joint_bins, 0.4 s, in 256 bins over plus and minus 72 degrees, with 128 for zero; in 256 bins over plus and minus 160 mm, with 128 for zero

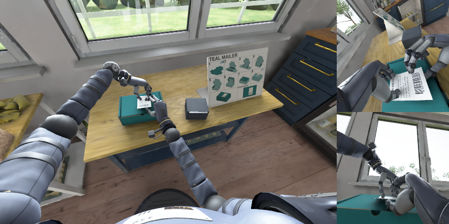R joints 3 -8 -23 94 -7 2 31, 581 57 858, 71 61 -36, 57 -19 80, 31, tips 16 24 123, 23 70 125, 7 69 125, -10 41 63, -22 40 58. L joints 65 19 -52 54 84 -71 -41, 658 78 846, -10 -10 -99, -42 91 -5, 36, tips 15 -21 124, 21 -72 126, 4 -72 125, -12 -73 122, -28 -75 109. Torso joints 627. Base. Head -6 50. Camera 123 -9 1334, 64 -6 -77, -10 -99 0

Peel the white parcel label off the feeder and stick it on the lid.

128 128 128 128 128 127 128 117 128 127 129 128 128 128 128 128 128 128 128 129 129 128 129 128 128 128 128 128 128 128 103 128 128 128 128 128 128 128 128 128 128 128 128 128 128 128 128 128 128 128 128 128
